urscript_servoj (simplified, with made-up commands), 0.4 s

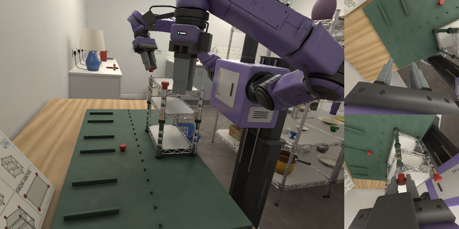R joints 141 22 51 81 19 -102 125, 467 -47 311, -29 40 -87, -82 -58 0, 24. L joints 146 70 62 93 -7 -152 -126, 440 419 322, 0 0 -100, -52 -86 0, 42. Torso joints 672. Base. Camera 557 860 407, -21 -93 -32, -98 19 10
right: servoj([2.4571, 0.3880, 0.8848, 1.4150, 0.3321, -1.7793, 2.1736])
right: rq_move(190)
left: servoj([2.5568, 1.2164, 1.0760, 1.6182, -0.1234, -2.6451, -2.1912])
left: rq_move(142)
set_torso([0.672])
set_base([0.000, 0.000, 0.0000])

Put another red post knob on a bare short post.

right: servoj([2.4506, 0.3911, 0.8754, 1.4551, 0.2998, -1.7205, 2.1443])
right: rq_move(255)
set_base([0.000, 0.000, -0.0003])
